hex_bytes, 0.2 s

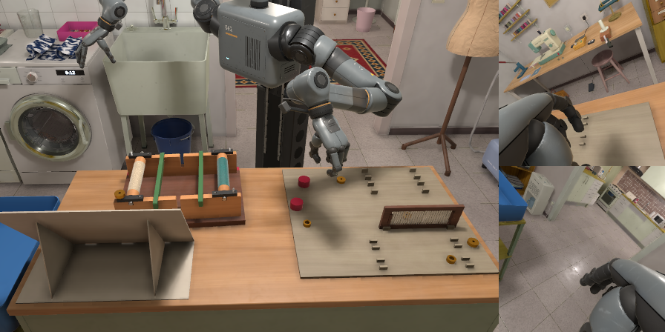R -589 615 1504, 0 100 0, -93 0 -36, 96, tips 17 -13 122, 29 106 123, 6 107 125, -18 107 121. L 204 630 842, -1 100 -1, -54 0 84, 25, tips 17 -17 108, 27 -75 109, 6 -44 75, -13 -40 66. Base. Camera 839, 1 60 80, 100 -1 0

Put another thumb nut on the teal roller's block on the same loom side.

8008008008008008000008008008008008008008008008008008008005BA6B88628077F55BABCB800800800800800800800800800800800800800800800
